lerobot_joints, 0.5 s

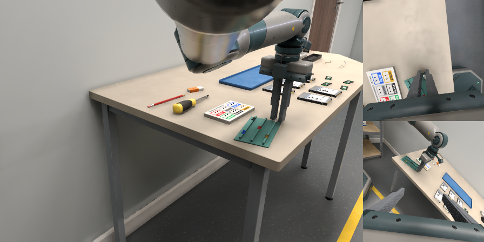R joints 31 42 0 106 -97 91 -63, 632 -318 210, 40 66 -64, 90 -16 40, 128. L joints 67 1 -67 57 -121 95 7, 709 -29 20, 0 0 -100, -69 -73 0, 13. Torso joints 712. Camera -95 273 364, 91 -2 -41, -2 -100 1
{"right_j1.pos": 30.7, "right_j2.pos": 42.2, "right_j3.pos": -0.2, "right_j4.pos": 105.8, "right_j5.pos": -97.0, "right_j6.pos": 90.7, "right_j7.pos": -62.9, "right_grip.pos": 100, "left_j1.pos": 66.9, "left_j2.pos": 0.7, "left_j3.pos": -67.3, "left_j4.pos": 57.2, "left_j5.pos": -121.3, "left_j6.pos": 94.6, "left_j7.pos": 7.1, "left_grip.pos": 10, "t1.pos": 712.4}

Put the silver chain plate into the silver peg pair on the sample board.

{"right_j1.pos": 30.7, "right_j2.pos": 42.2, "right_j3.pos": -0.2, "right_j4.pos": 105.9, "right_j5.pos": -97.0, "right_j6.pos": 90.7, "right_j7.pos": -62.8, "right_grip.pos": 100, "left_j1.pos": 65.2, "left_j2.pos": 1.6, "left_j3.pos": -64.7, "left_j4.pos": 60.5, "left_j5.pos": -124.0, "left_j6.pos": 97.1, "left_j7.pos": 23.6, "left_grip.pos": 10, "t1.pos": 712.0}
